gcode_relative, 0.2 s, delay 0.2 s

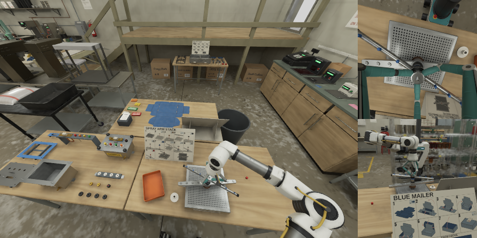R 488 -149 155, 0 0 -100, 29 96 0, 25, tips 0 -18 166, 16 10 167, -18 10 166. Base. Camera 172 2 981, 72 9 -68, 13 -99 0

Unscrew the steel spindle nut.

G91 G1 X0.0 Y0.0 Z0.0 A-0.4 B0.0 C5.4 S10.1
M100 (index) -0.2 -1.0 -0.7
M100 (middle) 1.9 0.5 -1.8
